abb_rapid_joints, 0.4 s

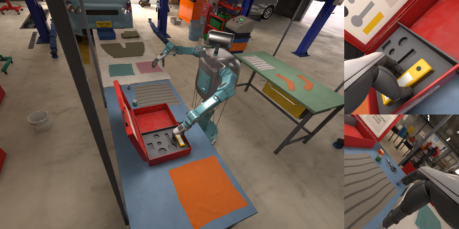R joints 48 65 -22 127 60 -76 31, 500 -290 218, 17 5 -98, 95 26 18, 96, tips 15 -12 123, 21 106 124, 4 106 125. L joints -58 131 25 63 139 -31 -12, 595 493 75, -16 -3 -99, -99 -1 16, 31, tips 15 -23 124, 21 -69 125, 4 -69 125. Torso joints 262. Base. Camera 999 1169 1030, -32 -65 -68, -93 36 9
T_ROB_R: MoveAbsJ [48.1,65.0,-22.1,127.0,60.4,-76.1,30.8], vmax, fine, tool0;
T_ROB_R: g_MoveTo 96.0;
T_ROB_R: Set_thumb [15.1,-12.1,123.1];
T_ROB_R: Set_index [21.2,105.7,124.2];
T_ROB_R: Set_middle [4.0,106.4,125.3];
T_ROB_L: MoveAbsJ [-58.1,130.8,24.5,62.8,139.0,-30.7,-12.0], vmax, fine, tool0;
T_ROB_L: g_MoveTo 31.0;
T_ROB_L: Set_thumb [14.8,-22.8,124.1];
T_ROB_L: Set_index [20.7,-68.5,125.4];
T_ROB_L: Set_middle [4.2,-69.1,125.2];
Set_torso [261.5];
Set_base [0.0,0.0,0.0];

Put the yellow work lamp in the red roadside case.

T_ROB_R: Set_thumb [15.0,-12.0,123.1];
T_ROB_R: Set_index [21.2,105.6,124.3];
T_ROB_R: Set_middle [4.0,106.3,125.3];
T_ROB_L: MoveAbsJ [-57.1,131.1,24.8,62.0,139.0,-32.4,-11.9], vmax, fine, tool0;
T_ROB_L: g_MoveTo 35.8;
T_ROB_L: Set_thumb [14.8,-19.8,124.2];
T_ROB_L: Set_index [20.9,-71.6,125.4];
T_ROB_L: Set_middle [3.9,-72.1,125.5];
